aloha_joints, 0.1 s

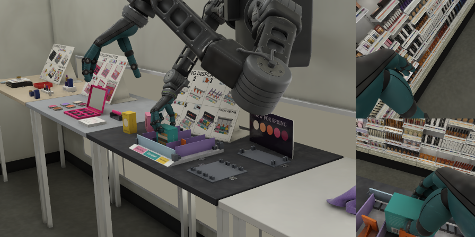R joints 34 94 -88 112 161 -19 -78, 302 -362 101, -17 37 -91, 88 47 3, 36, tips 15 19 125, 23 71 125, 6 71 126, -10 43 56. L joints 33 61 -12 132 58 -98 42, 460 301 433, 0 0 -100, -100 0 0, 96, tips 15 12 123, 21 -106 124, 4 -106 125, -12 -107 122. Torso joints 531. Base. Camera 398 1477 617, -8 -97 -25, -100 9 -4
[0.570, 1.069, -0.201, 2.307, 1.015, -1.709, 0.730, 1.00, 0.015, 0.012, 0.123, 0.021, -0.106, 0.124, 0.004, -0.106, 0.125, -0.012, -0.107, 0.122, 0.600, 1.639, -1.535, 1.952, 2.811, -0.326, -1.364, 0.38, 0.015, 0.019, 0.125, 0.023, 0.071, 0.125, 0.006, 0.071, 0.126, -0.010, 0.043, 0.056, 0.531, 0.000, 0.000, 0.000]

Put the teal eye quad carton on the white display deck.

[0.570, 1.069, -0.201, 2.307, 1.015, -1.709, 0.730, 1.00, 0.015, 0.012, 0.123, 0.021, -0.106, 0.124, 0.004, -0.106, 0.125, -0.012, -0.107, 0.122, 0.599, 1.622, -1.545, 1.935, 2.834, -0.321, -1.393, 0.22, 0.016, 0.038, 0.121, 0.023, 0.061, 0.124, 0.006, 0.062, 0.122, -0.010, 0.043, 0.056, 0.531, 0.000, 0.000, 0.000]
